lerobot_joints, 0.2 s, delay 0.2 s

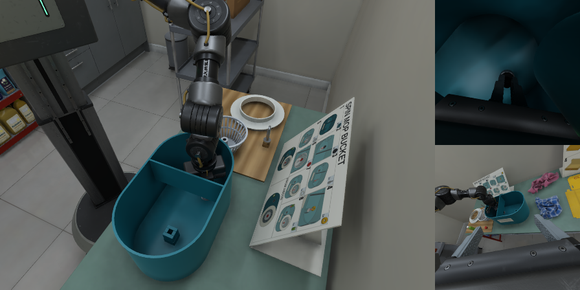R joints 74 65 -43 144 -62 0 -44, 442 -198 460, 47 69 -55, 66 -69 -30, 110. L joints 77 23 -115 70 -58 -2 118, 566 246 39, 0 0 -100, 38 93 0, 14. Torso joints 915. Base. Camera 931 16 705, -54 41 -74, 60 80 0
{"right_j1.pos": 73.5, "right_j2.pos": 65.4, "right_j3.pos": -42.7, "right_j4.pos": 143.8, "right_j5.pos": -62.2, "right_j6.pos": 0.0, "right_j7.pos": -43.7, "right_grip.pos": 100, "left_j1.pos": 77.4, "left_j2.pos": 22.6, "left_j3.pos": -115.1, "left_j4.pos": 70.4, "left_j5.pos": -58.0, "left_j6.pos": -1.5, "left_j7.pos": 117.8, "left_grip.pos": 13, "t1.pos": 915.5, "forward.pos": 0.0, "left.pos": 0.0, "turn_left.pos": 0.0}

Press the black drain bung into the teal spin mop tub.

{"right_j1.pos": 73.5, "right_j2.pos": 65.4, "right_j3.pos": -42.7, "right_j4.pos": 143.8, "right_j5.pos": -62.2, "right_j6.pos": 0.0, "right_j7.pos": -43.7, "right_grip.pos": 100, "left_j1.pos": 78.2, "left_j2.pos": 22.7, "left_j3.pos": -115.7, "left_j4.pos": 71.3, "left_j5.pos": -58.1, "left_j6.pos": -1.0, "left_j7.pos": 118.6, "left_grip.pos": 0, "t1.pos": 915.9, "forward.pos": 0.0, "left.pos": 0.0, "turn_left.pos": 0.0}
